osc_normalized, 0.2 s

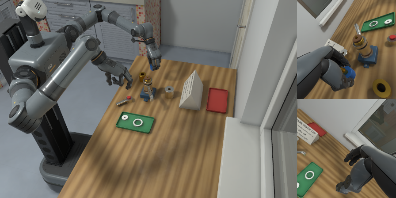R 508 -144 355, 0 0 -100, 100 0 0, 64, tips 17 6 124, 27 86 125, 6 86 125, -13 40 67. L 552 298 126, 0 -1 -100, -67 74 -1, 27, tips 16 -22 124, 25 -66 125, 6 -66 124, -13 -41 58. Base. Camera 852 -929 1077, -19 69 -70, 97 23 -4

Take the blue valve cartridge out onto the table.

[0.000, 0.000, 0.000, 0.000, 0.000, 0.000, -0.33, 0.000, 0.000, 0.000, 0.000, 0.000, 0.000, 0.000, 0.000, 0.000, 0.000, 0.000, 0.000, 0.011, 0.249, -0.177, 0.003, -0.002, -0.012, 0.74, 0.003, -0.011, -0.006, 0.000, 0.006, 0.000, 0.000, 0.000, 0.000, -0.001, -0.010, -0.006, 0.000, 0.000, 0.000]
